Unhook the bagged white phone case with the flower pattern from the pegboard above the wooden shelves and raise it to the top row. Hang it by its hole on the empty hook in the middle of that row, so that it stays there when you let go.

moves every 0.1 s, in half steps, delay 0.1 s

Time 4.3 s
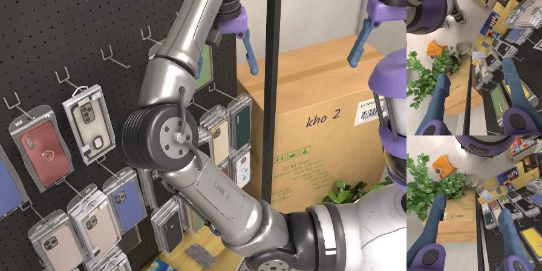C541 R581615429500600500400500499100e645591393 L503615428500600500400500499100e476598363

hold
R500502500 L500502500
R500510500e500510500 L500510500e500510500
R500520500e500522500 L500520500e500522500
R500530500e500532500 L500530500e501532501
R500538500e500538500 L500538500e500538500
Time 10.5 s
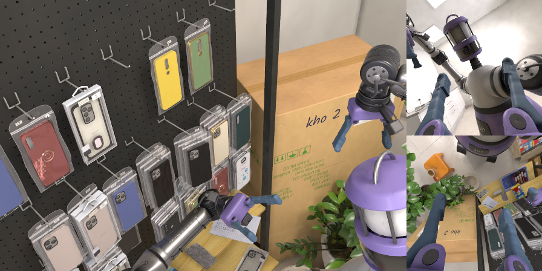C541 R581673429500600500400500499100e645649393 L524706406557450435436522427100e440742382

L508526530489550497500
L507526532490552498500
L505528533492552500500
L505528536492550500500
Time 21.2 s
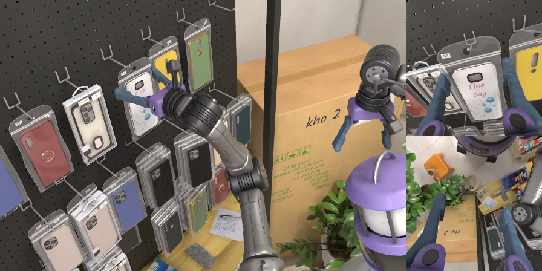C541 R581673429500600500400500499100e645649393 L449637460427501568568501573097e516709444

L485504513
L488506511
L490508509
L491508511
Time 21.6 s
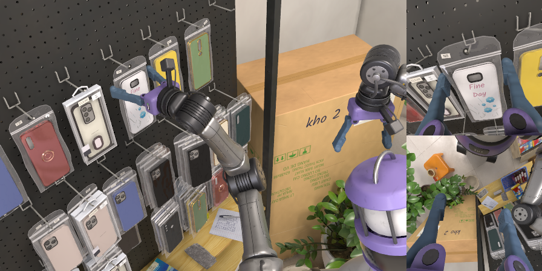C541 R581673429500600500400500499100e646649393 L446638463427500568568501573097e514711445

L489508512
L487506512
L484502515
L483500518
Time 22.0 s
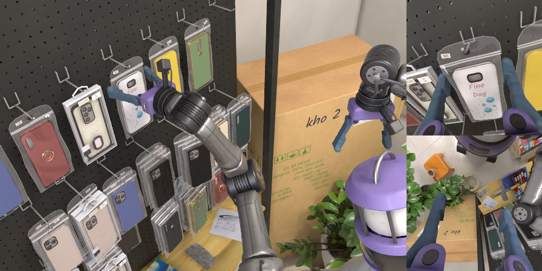C541 R581673429500600500400500499100e646649393 L443640466427500568568501573097e513712445

L483502518
L487504512
L491504508
L496502504
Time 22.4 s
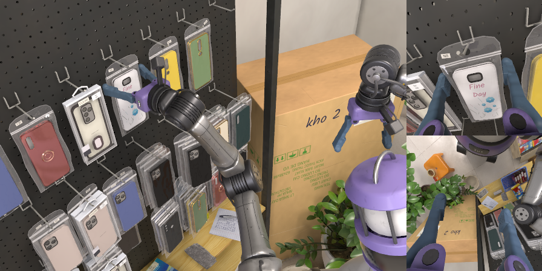C541 R581673429500600500400500499100e646649393 L440641469427500568568501573097e512713445

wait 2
L500500500500500500510
hold
L501500499
L509500492
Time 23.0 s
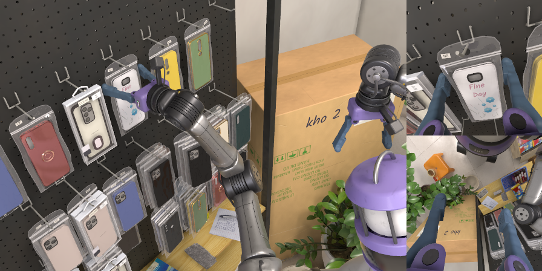C541 R581673429500600500400500499100e645649393 L439641470427500568568501573098e512713445

L519500483
L534500469e508500500
L545500457
L558500445
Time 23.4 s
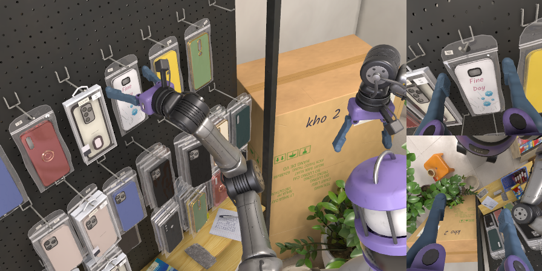C541 R581673429500600500400500499100e645649393 L444641466427500568568501573100e513713445

L570498437
L570498434
L566498438499500499500
L549500453
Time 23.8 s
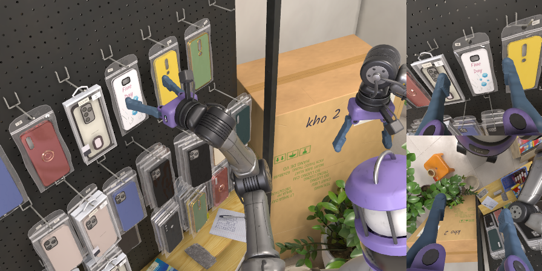C541 R581673429500600500400500499100e645649393 L458641452427500568568501573100e520712445

L533500468e526486496
L516500485e519490497
Le507496499
hold
